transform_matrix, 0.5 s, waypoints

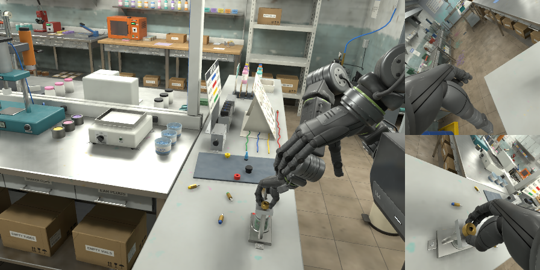R 465 -31 141, 0 0 -100, 64 -77 0, 15, tips 8 28 103, 22 55 104, 7 56 105, -8 34 50, -18 33 45. L 487 301 455, 0 0 -100, -100 0 0, 81, tips 13 10 103, 18 -89 104, 3 -90 105, -11 -90 102, -24 -88 86. Base. Camera 665 771 719, 0 -91 -41, -100 -3 5
right matrix: 0.772 0.635 0.000 0.465 0.635 -0.772 -0.004 -0.031 -0.003 0.003 -1.000 0.141; gripper: 0.015; thumb: 0.008 0.028 0.103; index: 0.022 0.055 0.104; middle: 0.007 0.056 0.105; ring: -0.008 0.034 0.050; little: -0.018 0.033 0.045
left matrix: 0.000 -1.000 -0.002 0.487 -1.000 0.000 0.000 0.301 0.000 0.002 -1.000 0.455; gripper: 0.081; thumb: 0.013 0.010 0.103; index: 0.018 -0.089 0.104; middle: 0.003 -0.090 0.105; ring: -0.011 -0.090 0.102; little: -0.024 -0.088 0.086
base: 0.000 0.000 0.000

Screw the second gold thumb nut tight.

right matrix: 0.792 0.611 0.000 0.466 0.611 -0.792 -0.006 -0.030 -0.004 0.005 -1.000 0.142; gripper: 0.000; thumb: 0.021 0.060 0.086; index: 0.018 0.038 0.098; middle: 0.005 0.038 0.096; ring: -0.008 0.035 0.048; little: -0.018 0.034 0.044
left matrix: 0.000 -1.000 -0.002 0.486 -1.000 0.000 0.000 0.301 0.000 0.002 -1.000 0.455
